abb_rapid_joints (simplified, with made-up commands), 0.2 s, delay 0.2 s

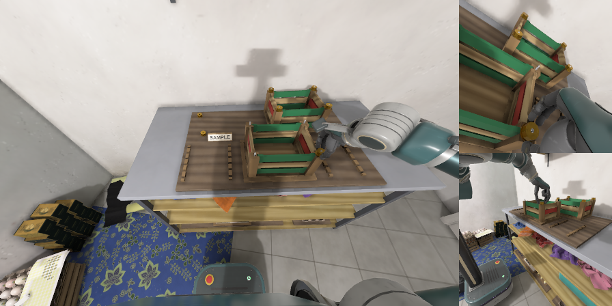R joints 125 87 -121 131 60 -74 62, 447 -337 964, 1 -1 -100, 97 -25 1, 30, tips 15 24 124, 24 69 126, 6 69 125, -10 40 63, -22 40 56. Torso joints 640. Base. Camera 128 -30 1358, 63 0 -77, -2 -100 -2
MoveAbsJ [125.3,87.1,-121.4,131.0,59.8,-73.7,61.9], v10, fine, tool0;
g_MoveTo 30.3;
Set_thumb [15.0,24.0,124.3];
Set_index [23.7,69.2,125.7];
Set_middle [6.5,69.3,125.2];
Set_ring [-9.6,40.4,63.5];
Set_little [-21.8,39.9,56.4];
Set_torso [640.0];
Set_base [0.0,0.0,0.0];

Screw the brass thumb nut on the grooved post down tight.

MoveAbsJ [123.3,92.7,-117.9,123.0,81.4,-59.3,15.1], v200, fine, tool0;
g_MoveTo 30.1;
Set_thumb [14.8,23.7,124.3];
Set_middle [6.4,69.4,125.1];
Set_ring [-9.6,40.0,65.1];
Set_little [-21.7,39.8,59.4];
Set_base [0.0,0.1,0.0];
